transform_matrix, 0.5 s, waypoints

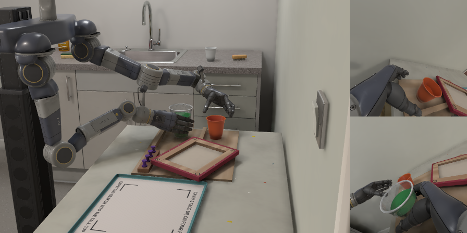R 496 139 78, 39 82 -41, 90 -43 0, 96, tips 15 -9 124, 21 101 126, 4 102 125, -13 104 122, -28 102 103. L 638 240 92, 1 -87 -49, -100 -2 0, 94, tips 15 7 124, 21 -101 126, 4 -102 125, -13 -102 122, -28 -101 104. Base. Camera 806 -1499 646, -19 93 -31, 98 19 -2
right matrix: 0.175 0.902 0.394 0.496 0.367 -0.431 0.824 0.139 0.913 0.001 -0.407 0.078; gripper: 0.096; thumb: 0.015 -0.009 0.124; index: 0.021 0.101 0.126; middle: 0.004 0.102 0.125; ring: -0.013 0.104 0.122; little: -0.028 0.102 0.103
left matrix: 0.008 -1.000 0.013 0.638 -0.490 -0.016 -0.872 0.240 0.872 0.001 -0.490 0.092; gripper: 0.094; thumb: 0.015 0.007 0.124; index: 0.021 -0.101 0.126; middle: 0.004 -0.102 0.125; ring: -0.013 -0.102 0.122; little: -0.028 -0.101 0.104
base: 0.000 0.000 0.000

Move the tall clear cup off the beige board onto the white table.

right matrix: 0.175 0.903 0.393 0.498 0.368 -0.430 0.824 0.142 0.913 0.000 -0.407 0.078; gripper: 0.095; thumb: 0.015 -0.006 0.124; index: 0.021 0.103 0.126; middle: 0.004 0.100 0.125; ring: -0.013 0.101 0.122; little: -0.028 0.101 0.104
left thumb: 0.015 0.008 0.124; index: 0.021 -0.101 0.125; middle: 0.004 -0.101 0.125; little: -0.028 -0.102 0.104
